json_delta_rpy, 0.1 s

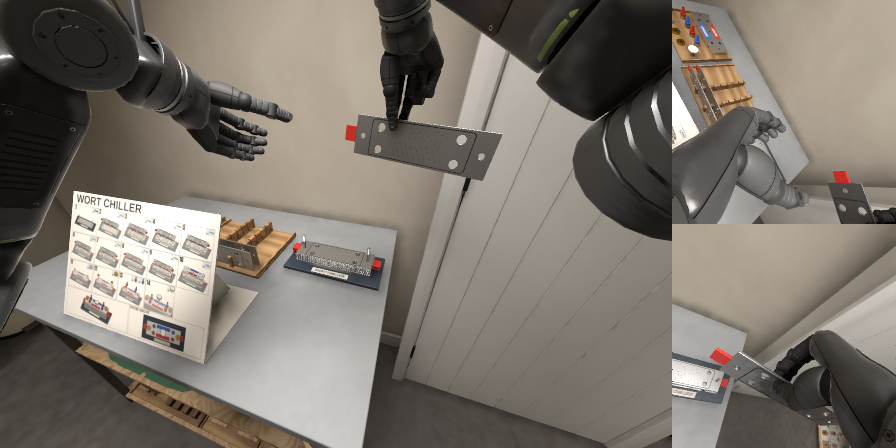R 631 -96 424, 0 0 -100, 84 -55 0, 0, tips 15 41 123, 23 53 125, 7 53 124, -10 43 56, -22 42 51. L 599 113 421, 50 -79 -35, -69 -61 39, 84, tips 15 3 124, 21 -96 125, 4 -96 125, -13 -97 122, -28 -98 106. Base. Head 1 18. Camera 209 2 477, 85 1 -53, 1 -100 0

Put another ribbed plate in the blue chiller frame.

{"right": {"position": {"x": 2.0, "y": 3.9, "z": -5.0}, "rotation": {"roll": 2.5, "pitch": -1.5, "yaw": -1.5}}, "left": {"position": {"x": 1.2, "y": -1.8, "z": -5.2}}}
